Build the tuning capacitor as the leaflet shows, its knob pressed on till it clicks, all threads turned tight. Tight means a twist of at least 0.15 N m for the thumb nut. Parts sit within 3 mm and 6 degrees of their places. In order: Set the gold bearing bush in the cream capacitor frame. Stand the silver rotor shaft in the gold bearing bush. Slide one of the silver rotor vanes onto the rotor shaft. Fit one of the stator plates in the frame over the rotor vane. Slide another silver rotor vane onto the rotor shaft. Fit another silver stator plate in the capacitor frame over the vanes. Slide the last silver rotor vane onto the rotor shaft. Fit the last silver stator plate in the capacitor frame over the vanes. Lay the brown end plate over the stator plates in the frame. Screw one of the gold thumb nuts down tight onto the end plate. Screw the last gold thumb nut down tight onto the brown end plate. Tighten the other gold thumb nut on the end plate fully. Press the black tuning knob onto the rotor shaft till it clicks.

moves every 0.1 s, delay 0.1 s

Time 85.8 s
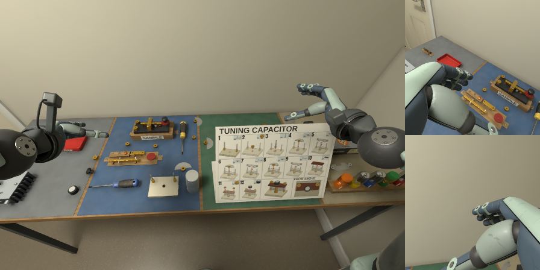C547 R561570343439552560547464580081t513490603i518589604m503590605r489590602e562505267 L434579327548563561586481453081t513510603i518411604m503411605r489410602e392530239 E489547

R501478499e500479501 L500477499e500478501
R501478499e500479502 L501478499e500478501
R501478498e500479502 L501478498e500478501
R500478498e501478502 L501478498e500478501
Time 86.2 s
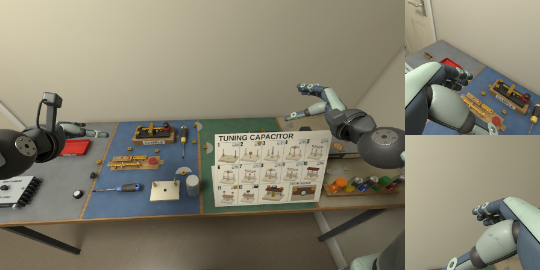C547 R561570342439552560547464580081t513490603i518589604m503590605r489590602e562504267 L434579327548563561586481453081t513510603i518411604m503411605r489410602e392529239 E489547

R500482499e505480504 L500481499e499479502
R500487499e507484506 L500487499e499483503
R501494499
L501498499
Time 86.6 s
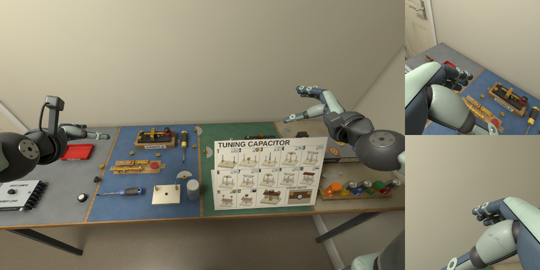C547 R561572343439552560547464580081t513490603i518589604m503590605r489590602e564505269 L434581327548563561586481453081t513510603i518411604m503411605r489410602e392530240 E489547

hold
hold
R500498498
hold
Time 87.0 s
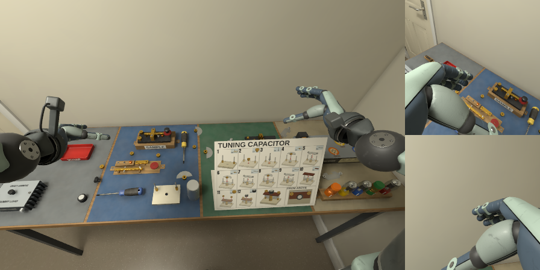C547 R561572342439552560547464580081t513490603i518589604m503590605r489590602e564505268 L434581327548563561586481453081t513510603i518411604m503411605r489410602e392530239 E489547

B503497499
B510490495
B520481491
B529473487
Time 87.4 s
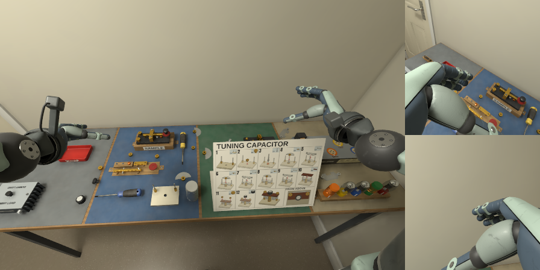C547 R562571343439552560547463580081t513490603i518589604m503590605r489590602e565505271 L435580328548562562586481453081t513510603i518411604m503411605r489410602e394530242 E489547

B537465483
B543458480
B546455478
B548454478
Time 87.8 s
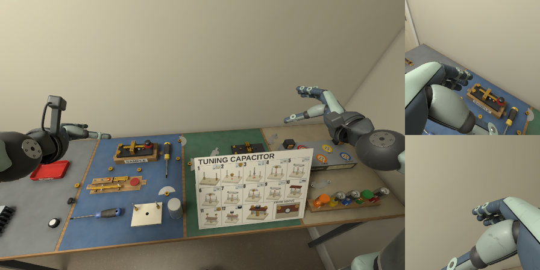C547 R562572343439552560547464580081t513490603i518589604m503590605r489590602e564505268 L435581327548563561586481453081t513510603i518411604m503411605r489410602e393529240 E489547

B547454478
B545455479
B541460480
B535467483
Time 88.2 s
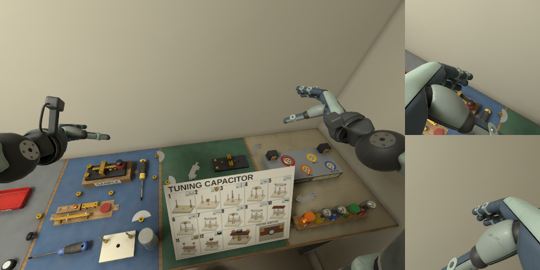C548 R561572342439552560547464580081t513490603i518589604m503590605r489590602e563505267 L434581327548563561586481453081t513510603i518411604m503411605r489410602e392530238 E489547

B527474487
B518483492
B508492496
hold
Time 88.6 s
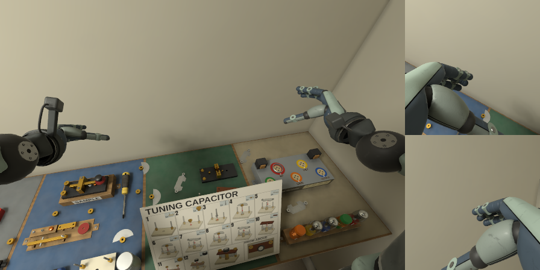C548 R561572341439552559547464580081t513490603i518589604m503590605r489590602e562504265 L434580326548563561586481453081t513510603i518411604m503411605r489410602e390530237 E489547

hold
hold
hold
hold
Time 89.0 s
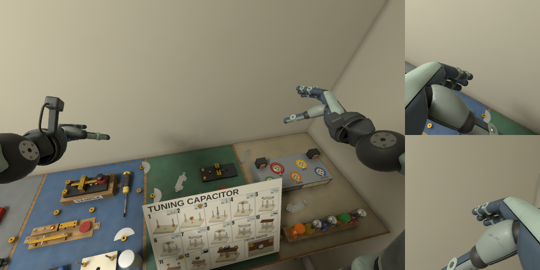C547 R561572343439552560547463580081t513490603i518589604m503590605r489590602e564505269 L434580327548562562586481453081t513510603i518411604m503411605r489410602e393530240 E489547

hold
hold
hold
hold
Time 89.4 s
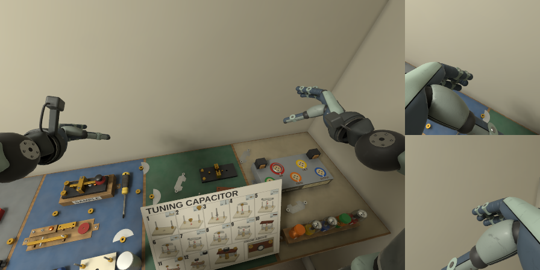C547 R561572342439552560547464580081t513490603i518589604m503590605r489590602e563505268 L434581327548563561586481453081t513510603i518411604m503411605r489410602e392530239 E489547

hold
E505505
E520521
E539539
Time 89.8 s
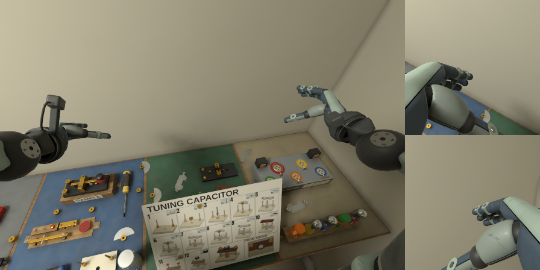C549 R564571342440552561549464579081t513490603i518589604m503590605r489590602e564504267 L436580329549563560585481451081t513510603i518411604m503411605r489410602e392529242 E491549

E546546
E535535
hold
hold
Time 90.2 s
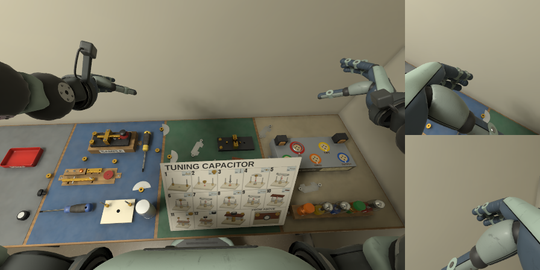C558 R580568333450552570561464571081t513490603i518589604m503590605r489590602e569501259 L453577340558563552576481438081t513510603i518411604m503411605r489410602e396526261 E500558

hold
hold
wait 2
B500500501
B499501507
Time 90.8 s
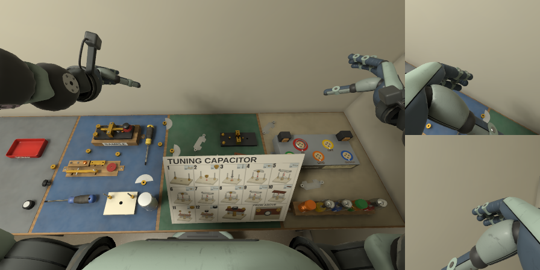C558 R581568332451552570561464570081t513490603i518589604m503590605r489590602e569501259 L453577341558563551576481438081t513510603i518411604m503411605r489410602e396526262 E500558

B499503517
B498506529
B496508540
B495509551
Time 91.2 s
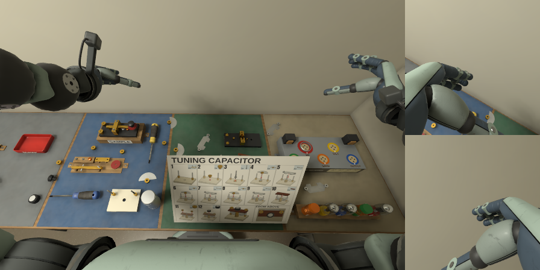C558 R581569332451552570561464570081t513490603i518589604m503590605r489590602e567501260 L453577341558563551576481438081t513510603i518411604m503411605r489410602e394526260 E500558

B494511561
B494512568
B493514574
B492514578
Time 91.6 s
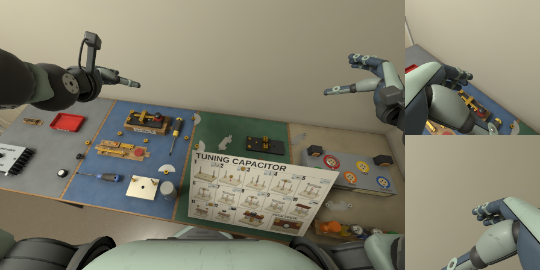C558 R581568332451552570561464570081t513490603i518589604m503590605r489590602e568501260 L453577341558563551576481438081t513510603i518411604m503411605r489410602e394526259 E500558

B491515582
B492514582
B492514582
B492514579
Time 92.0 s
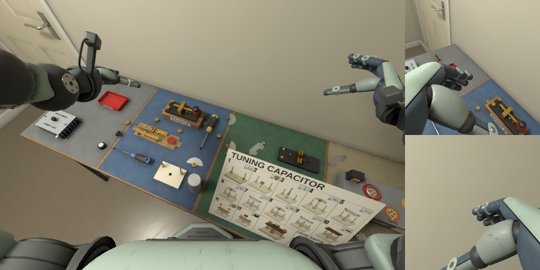C558 R581568332451552570561464570081t513490603i518589604m503590605r489590602e568501260 L453577341558563551576481438081t513510603i518411604m503411605r489410602e394526259 E500558

B493514574
B494512567
B494510560
B495509550
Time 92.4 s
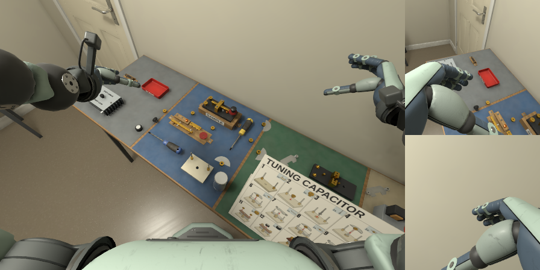C558 R581568332451552570561464570081t513490603i518589604m503590605r489590602e569501260 L454577341559563551576481438081t513510603i518411604m503411605r489410602e395526260 E500558

B497507539
B498505528
B498503516
hold
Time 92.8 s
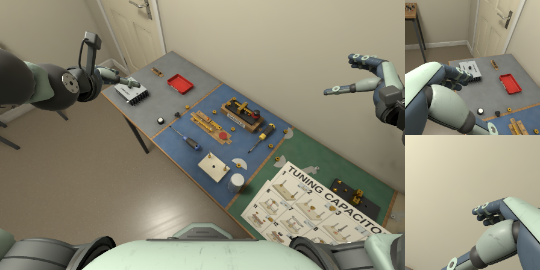C558 R581568333451552570561463570081t513490603i518589604m503590605r489590602e570501259 L454577341559563551576481438081t513510603i518411604m503411605r489410602e396526262 E500558

hold
hold
hold
hold
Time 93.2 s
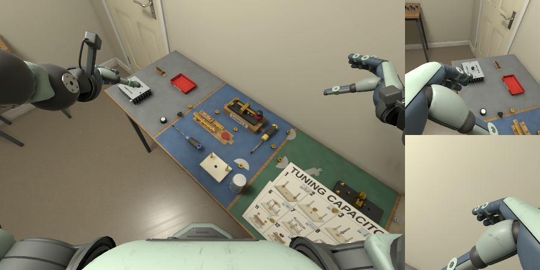C558 R581568332451552570561464570081t513490603i518589604m503590605r489590602e569501259 L453577341558563551576481438081t513510603i518411604m503411605r489410602e396526262 E500558

hold
hold
Ri499500500m500489500r500496501
Ri497500500m500467492r500476499
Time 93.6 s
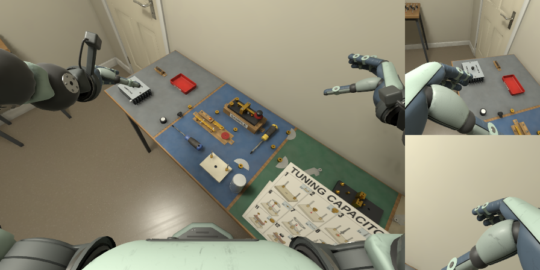C558 R581568332451552570561464570081t513490603i518589604m503589605r489590602e570501259 L453577341558563551576481438081t513510603i518411604m503411605r489410602e396526262 E500558

Ri496500500m501452473r501449481
Ri496500500m502461461r502450459
Rm502480466r503472459
Rr502493472
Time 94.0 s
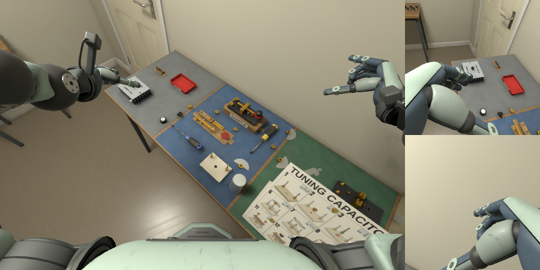C558 R581568332451552570561464570061t513490603i513588604m505538569r492534567e569501259 L453577341558563551576481438081t513510603i518411604m503411605r489410602e396526262 E500558

hold
Rr500500495
R501502496498498499500t500502501i500497501
R503509491493493496500t500506501i500494501
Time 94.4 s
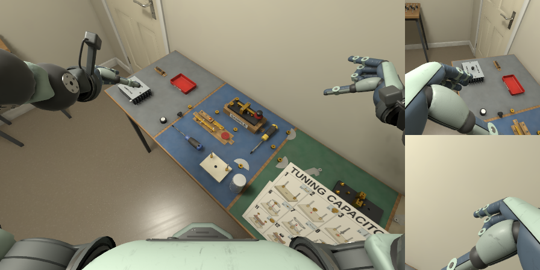C558 R581569332451553569560464571059t513490603i513587605m506536563r492534556e570501259 L453577341558563551576481438081t513510603i518411604m503411605r489410602e396526262 E500558

R505515486489489494500t500508500i500491496
R506518484488487492500t500510496i500490492
R506518483489486491500t500510494i500492489
R506518484489485491500i500494488
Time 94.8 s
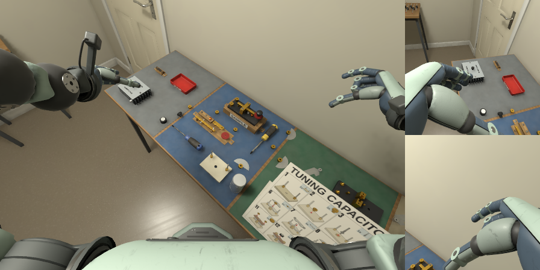C558 R583576326446568550543471585039t512503602i513573598m506536563r491534556e573502258 L453577341558563551576481438081t513510603i518411604m503411605r489410602e396526262 E500558

R506517484490485491500t501500495i501492493
R506517485491485490500i501491496
R505517484493485490500t499495490i500496499
R505517484493484490500t499499488i500496500
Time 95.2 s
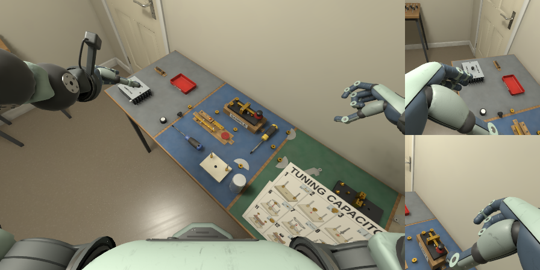C558 R585584319448580529520478595032t514506599i514564591m506536563r491534556e576503259 L453577341558563551576481438081t513510603i518411604m503411605r489410602e396526262 E500558

R505517484494484490500t499505491
R506516484495483490500t500508494
R505516484496483490500t500508498
R506516484497483490500i501492498m500500499r500500499
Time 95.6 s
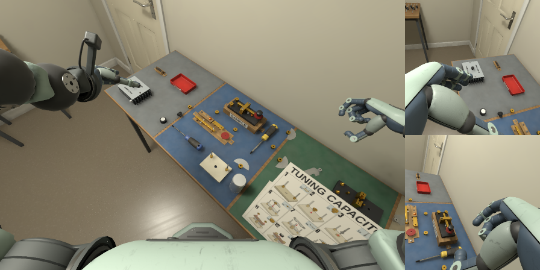C558 R588591312455589511494484599024t513513591i514562591m506536563r491534556e580505262 L453577341558563551576481438081t513510603i518411604m503411605r489410602e396526262 E500558

R506516484498483491500t500498500i500499500m499500500r500499500
R506516484498482491500t501502499i500501500r500499500
R507515485499482491500t500501499r500500501
R507515485500482491500t501504499e506509514
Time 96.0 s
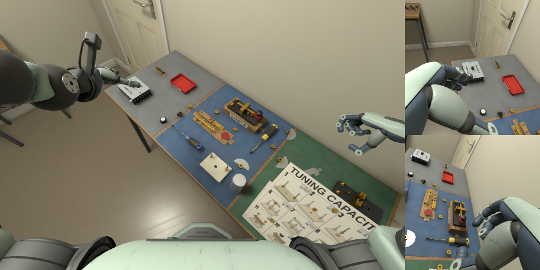C558 R591598306466594499467489594021t513515591i514561591m505536562r491533555e583508266 L453577341558563551576481438081t513510603i518411604m503411605r489410602e396526262 E500558

R508516485500482492500t500502500m501500500
R508517486501482492500
R508517487501482493500
R508517488502481493500e510510506
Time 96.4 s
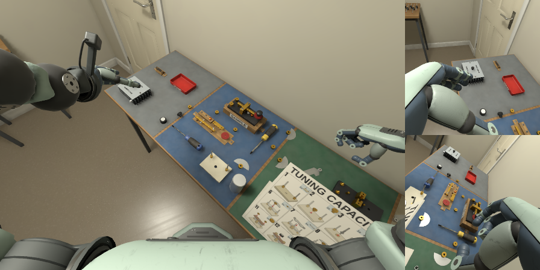C558 R595605300478597493443493582019t514517590i514561591m506536563r491534556e586513271 L453577341558563551576481438081t513510603i518411604m503411605r489410602e396526262 E500558

R509518489502481494500e513509502
R508518491502481494500e512510505
R508519492503481495500e509513512
R508520493503481495500
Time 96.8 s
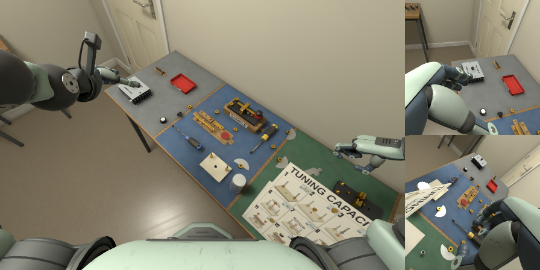C558 R598613296488599491422496563019t514517591i514561591m506536563r491534556e591517274 L453577341558563552576481438081t513510603i518411604m503411605r489410602e396526263 E500558

R508520495503481496500
R507520496503481496500
R507521496503481497500
R506520496503481497500
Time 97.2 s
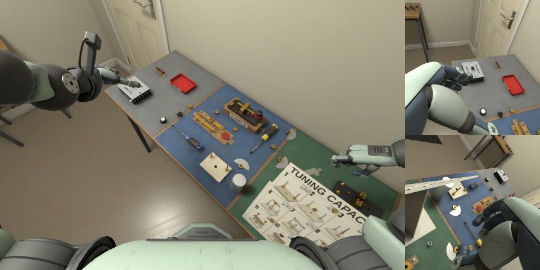C558 R602622295495600493408498539019t514517591i514561591m506536563r491534556e594524280 L453577341558563551576481438081t513510603i518411604m503411605r489410602e396526262 E500558

R506520497503480498500
R506520497503480498500
R505521498502481499500
R504521498502481499500
